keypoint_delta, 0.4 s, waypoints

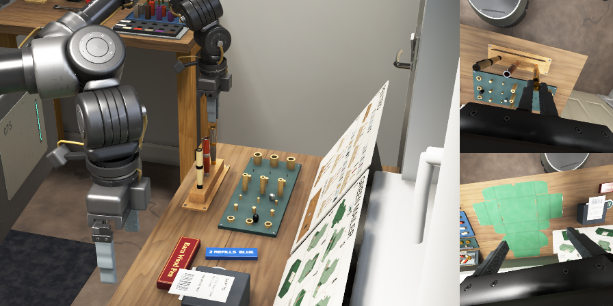R -151 639 836, 0 100 0, 14 0 99, 110. L -37 845 1651, 1 100 0, 26 0 97, 13. Base. Camera 1022, 0 50 87, 100 -1 0

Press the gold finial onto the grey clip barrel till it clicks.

R501500500 L501503500495501487502501511 B500500500
